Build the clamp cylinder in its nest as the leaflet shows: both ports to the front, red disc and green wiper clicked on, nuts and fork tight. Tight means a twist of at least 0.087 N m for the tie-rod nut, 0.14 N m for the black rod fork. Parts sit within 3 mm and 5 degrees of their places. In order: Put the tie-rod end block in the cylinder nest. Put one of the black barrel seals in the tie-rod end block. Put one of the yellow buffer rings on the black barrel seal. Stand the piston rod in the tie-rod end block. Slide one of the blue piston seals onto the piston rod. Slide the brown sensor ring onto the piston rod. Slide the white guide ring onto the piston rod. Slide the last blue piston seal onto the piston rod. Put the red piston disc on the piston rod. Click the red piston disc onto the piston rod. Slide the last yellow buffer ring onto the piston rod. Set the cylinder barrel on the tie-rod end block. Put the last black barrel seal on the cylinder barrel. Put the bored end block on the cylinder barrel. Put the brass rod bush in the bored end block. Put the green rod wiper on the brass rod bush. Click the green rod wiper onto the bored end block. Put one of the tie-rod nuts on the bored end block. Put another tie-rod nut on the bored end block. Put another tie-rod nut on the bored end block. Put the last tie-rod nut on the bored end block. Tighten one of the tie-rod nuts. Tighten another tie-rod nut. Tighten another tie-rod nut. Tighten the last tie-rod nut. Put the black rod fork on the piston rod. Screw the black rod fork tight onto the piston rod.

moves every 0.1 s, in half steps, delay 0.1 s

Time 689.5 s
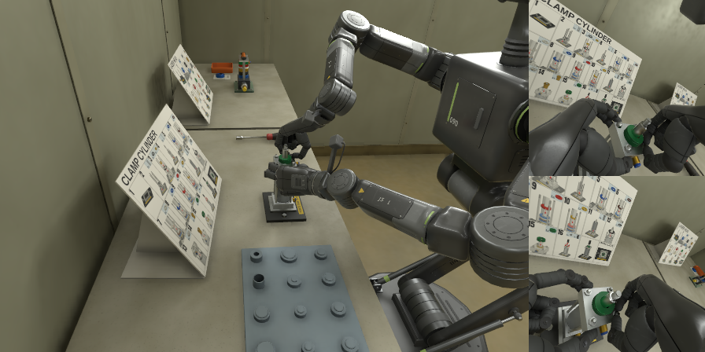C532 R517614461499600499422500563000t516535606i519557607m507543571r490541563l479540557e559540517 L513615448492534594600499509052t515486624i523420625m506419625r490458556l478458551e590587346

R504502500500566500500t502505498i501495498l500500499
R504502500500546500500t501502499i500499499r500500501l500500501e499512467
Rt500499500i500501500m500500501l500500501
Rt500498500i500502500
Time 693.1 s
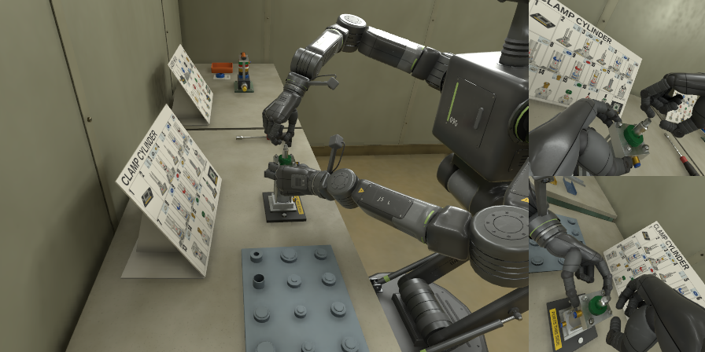C532 R510603461500600500433500426004t517533606i518561608m507543574r490540566l479539559e565545547 L513615448492534594600499509052t515486624i524420625m506419625r490457556l478458551e590587346

R493496497499460502500
R493500497499460502500
R493500497500460500500
R493504497500460500500
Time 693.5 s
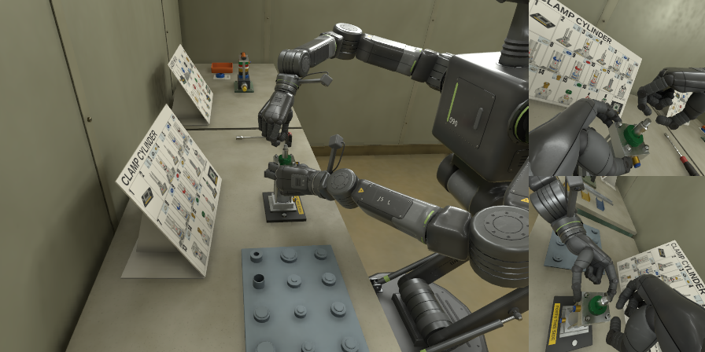C532 R508603460500600500456500410004t517533606i518561608m507543574r490540566l479539559e563551545 L513615448492534594600499509052t515486624i524420625m506419625r490457556l478458551e590587346

R493506497500460500500
R494518498500466500500
R496538498500476500500
R498542499499486502500e493522486
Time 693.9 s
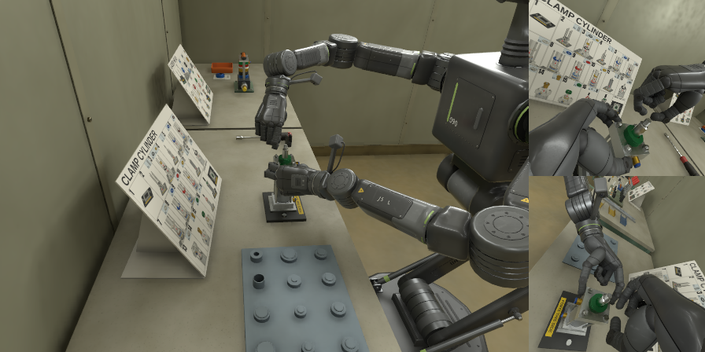C532 R506605459501600500482500402004t517533606i518561608m507543574r490540566l479539559e560558541 L513615448492534594600499509052t515486624i524420625m506419625r490457556l478458551e590587346

Re498510495
hold
R504498502500500500500
hold
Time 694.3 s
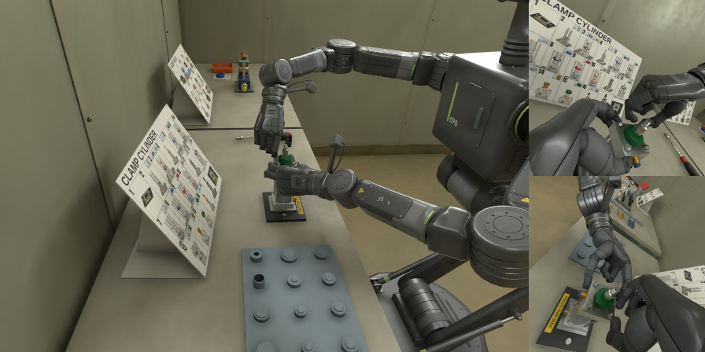C532 R505611459500600499488499401004t517533606i518561608m507543574r490540566l479539559e559560539 L513615448492534594600499509052t515486624i524420625m506419625r490457556l478458551e590587346

R502500501
R504506502
R504512502503498499500
R504514502
R503514499
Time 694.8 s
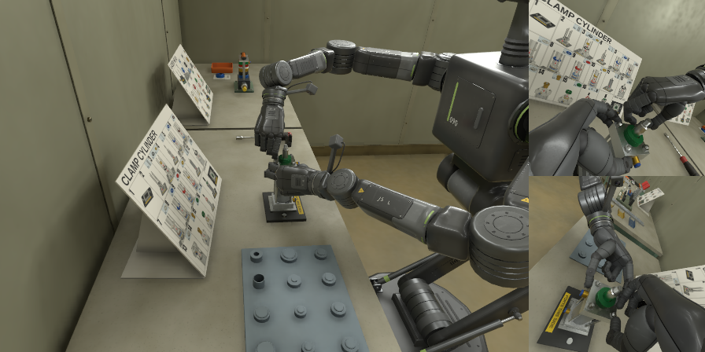C532 R506612459500600500488500401004t517533606i518561608m507543574r490540566l479539559e559561539 L513615448492534594600499509052t515486624i524420625m506419625r490457556l478458551e590587346

hold
R504502502
hold
hold
Rt500505500i500496501
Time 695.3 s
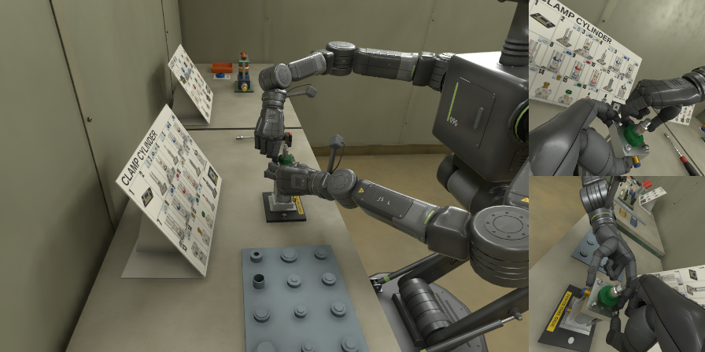C532 R506614459501600500489500401004t517533606i518561607m507543574r490540566l479539559e559562539 L513615448492534594600499509052t515486624i524420625m506419625r490457556l478458551e590587346

hold
R504502502500502500500i500496501
R503502503500512500500t500498499i500495500
R503504503500534500500i501495500
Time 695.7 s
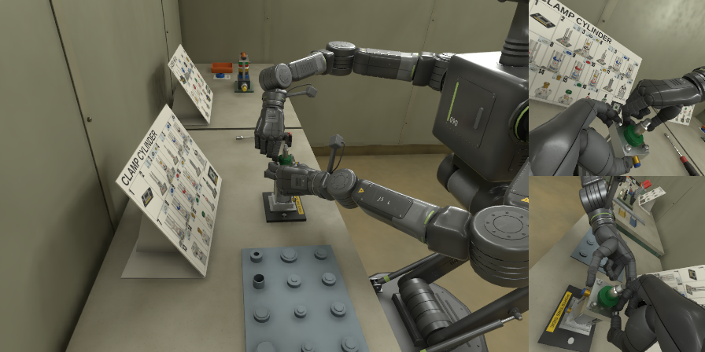C532 R506614459501600500487500401000t517536607i518557608m507543574r490540566l479539559e559562539 L513615448492534594600499509052t515486624i524420625m506419625r490457556l478458551e590587346

R503504503502556501500t501501498i500498498e511466524
R502504505502566501500t501505498i500498498m500500498r500500499l500500499
R503504508500570500500i500498498r500500498l500500498 L501498503
R504502506500570500500t502505498i501495498m500500497r500500497e509442499 Lt503464490i499519497
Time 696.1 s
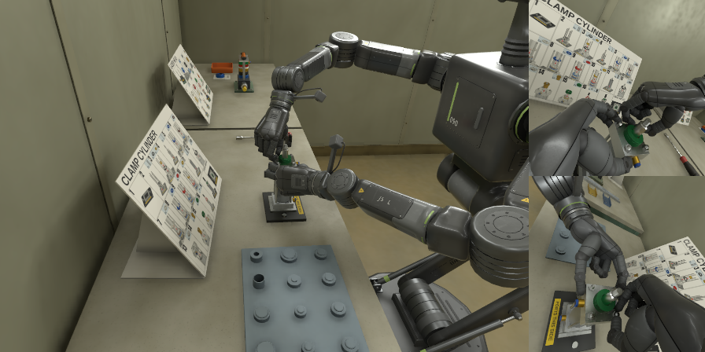C532 R506614459500600500452501412000t517535606i519557607m507543573r490540565l479539559e561556543 L513615448492534594600499509052t515486624i524420625m506419625r490457556l478458551e590587346

R503502503500572500500t502505498m500500497l500500498
R504502502502572501500t502506498i501494498r500501498l500500498
R503502503502566501500t501504498i500495498
R503502503500544500500t500501500i500499500m500500501r500500501l500500501
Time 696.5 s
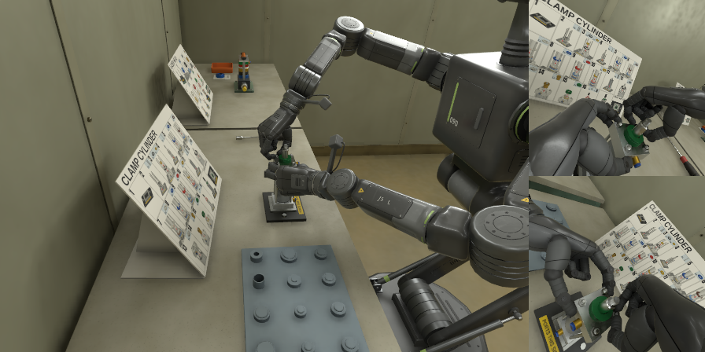C532 R506614459501600500416501445000t517535605i519556607m507543570r490540562l479540556e562545541 L513615448492534594600499509052t515486624i524420625m506419625r490457556l478458551e590587346

R503502503500520500500t500499500i500501500
Rt500498500i500502500
R503502503500496500500t500497500i500503500e501496498
R504502502500470500500e502504510
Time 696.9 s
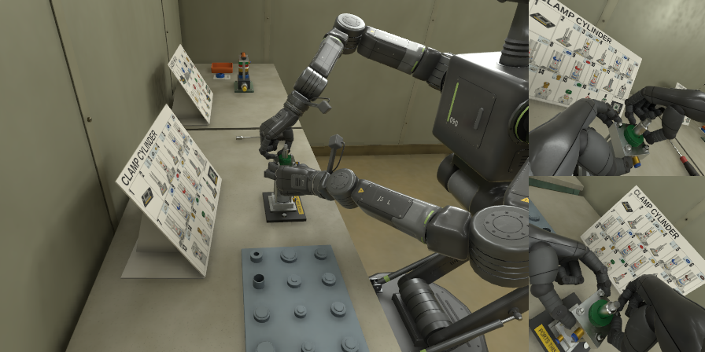C532 R506614459501600500410501457001t516534605i519557607m507543571r490540564l478539557e562543539 L513615448492534594600499509052t515486624i524420625m506420625r490457556l478458551e590587346

R502500501500442500500t500499500
R500500500500428500500t500501500
R499500502500426500500t500501500i499502501e494562519
R502500501498426499500e489584511
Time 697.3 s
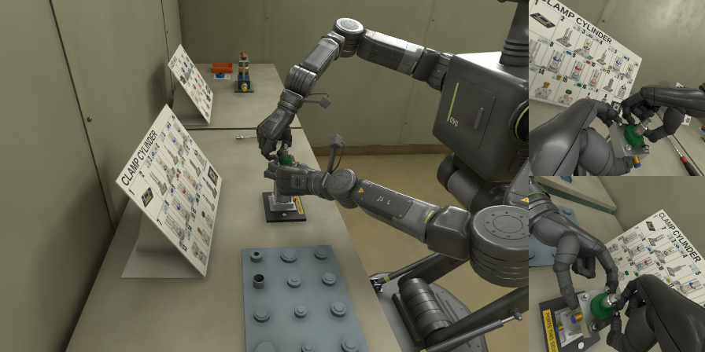C532 R506614459501600501432501426003t516533605i519559606m507543571r490540564l478540557e562547542 L513615448492534594600499509052t515486624i524420625m506420625r490457556l478458551e590587346

R502500501498420499500e486604496
R502502501498414499500t501500501i499501502m499500503r500500503l500500502
R502502501498434499500t501504501i500497501
R503502499500466500500
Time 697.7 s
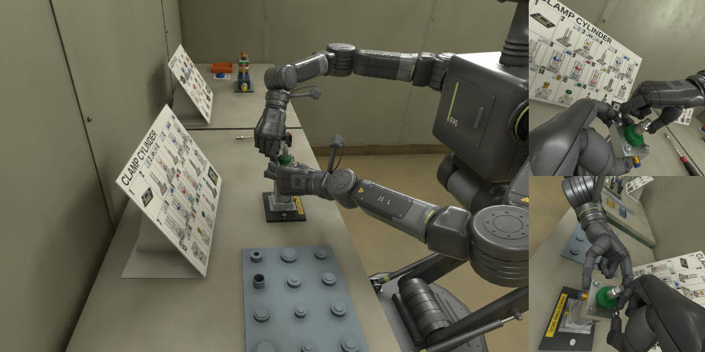C532 R506614459500600500481500402003t517533606i518560607m506543572r490540565l478539558e560564541 L513615448492534594600499509052t515486624i524420625m506420625r490457556l478458551e590587346

R504502502500492500500i500496501
R506502502500506500500t500498500i500496501
R503502503503528499500i500496501
R503504503503550499500t501503498i501497498r500500499
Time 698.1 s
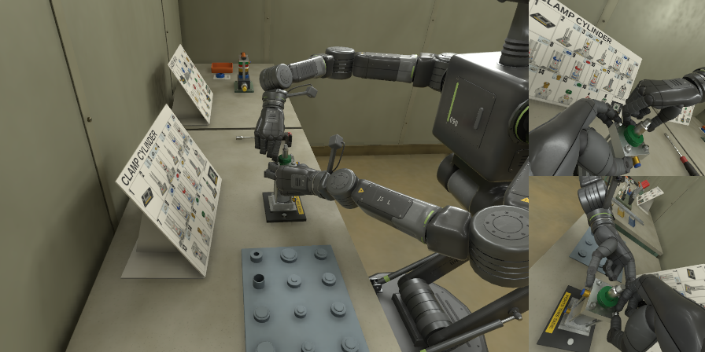C532 R506614459500600499485500401000t517534607i519556608m506543573r490540566l478539559e559566539 L513615448492534594600499509052t515486624i524420625m506420625r490457556l478458551e590587346

R502504505502566501500m500500499r500500498l501500499 Lt504464490
R504504506500570500500t501507497i500497498m500501498r500500497l501500498
R504502506500570500500m500500497
R503502503500570500500t502507498i501494498m500500497r500500497l500500498
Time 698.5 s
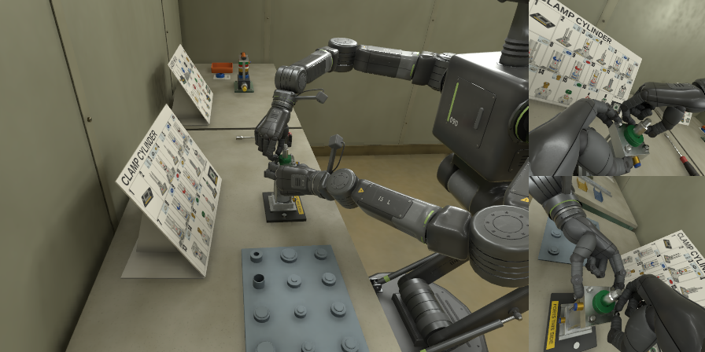C532 R506614459501600500445500417000t516535606i519557607m506544572r491540564l479540558e561560544 L513615448492534594600499509052t515486624i525420625m506420625r490457556l478458551e590587346

R503502503502572501500m500500497l500500498
R503502503502572501500
R503504503502554501500t501503499i500497499m501500500r500501500l501500500
R503504503500526500500t500499500i499500500m500500502r500500501l500500501
